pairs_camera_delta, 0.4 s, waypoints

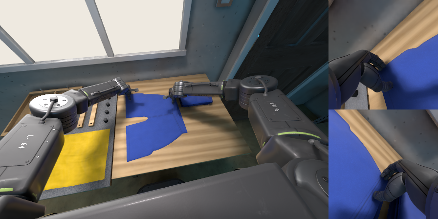R 49 -68 772, 0 58 81, -20 -80 57, 40, tips 13 13 104, 17 66 106, 4 66 105, -10 66 102, -23 68 92. L -229 -90 787, 0 58 81, 20 80 -57, 40, tips 13 -13 104, 18 -66 105, 4 -66 105, -10 -66 102, -23 -68 92. Base. Head -11 54. Camera 606, 0 -58 -81

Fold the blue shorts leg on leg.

R: position x=+0 y=+3 z=+4 grip=+1 thumb thumb_x=+0 thumb_y=+0 thumb_z=+0 index index_x=+0 index_y=+0 index_z=+0 middle middle_x=+0 middle_y=+0 middle_z=+0 little little_x=+0 little_y=+0 little_z=+0 | L: position x=+0 y=+4 z=+6 thumb thumb_x=+0 thumb_y=+0 thumb_z=+0 index index_x=+0 index_y=+0 index_z=+0 middle middle_x=+0 middle_y=+0 middle_z=+0 ring ring_x=+0 ring_y=+0 ring_z=+0 little little_x=+0 little_y=-1 little_z=+0 | base forward=+0 left=+0 turn_left=+0.0
